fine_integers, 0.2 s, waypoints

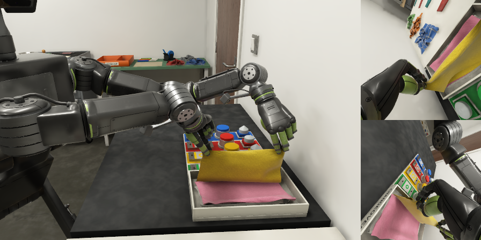R 510 254 133, 37 26 -89, -57 82 0, 0, tips 15 41 122, 23 55 124, 6 55 124, -10 43 56, -22 42 51. L 683 371 139, 32 24 -92, -57 82 1, 0, tips 16 -38 125, 24 -51 126, 6 -50 125, -10 -43 56, -22 -42 51. Base. Camera 809 -310 494, -52 76 -38, 83 56 -2
51003,25381,13316,-8085,25593,1964,0,1532,4132,12205,2292,5525,12395,637,5487,12383,-1024,4281,5615,-2184,4158,5104,68299,37078,13942,-8099,26220,1881,0,1562,-3835,12503,2409,-5081,12585,583,-4994,12542,-1005,-4310,5587,-2197,-4172,5099,0,0,0

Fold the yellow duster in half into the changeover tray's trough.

51478,24619,12925,-8349,25544,2149,0,1576,4422,12103,2333,5434,12313,622,5366,12294,-1061,4229,5566,-2142,4155,5098,68340,37137,13293,-8452,26121,1987,26,1651,-5192,12032,2236,-4463,12339,553,-4503,12309,-1016,-4334,5567,-2152,-4161,5119,14,-2,0
